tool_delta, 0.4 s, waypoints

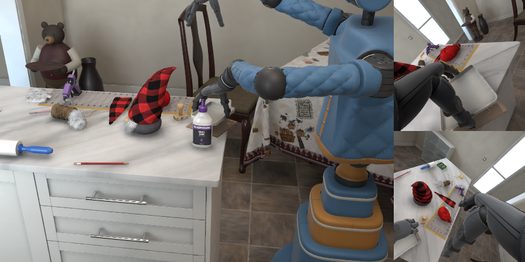R 33 444 1631, 0 100 0, -99 0 13, 96, tips 17 -13 122, 29 106 124, 6 107 125, -18 107 121. L 65 740 1514, -2 100 2, 82 2 -57, 96, tips 17 17 120, 29 -106 123, 6 -105 124, -18 -105 121. Camera 1715, 0 48 88, 100 -1 0

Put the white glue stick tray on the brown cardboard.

R500500500 L497500514501500500495t498493501i500507502m500506500r501506502
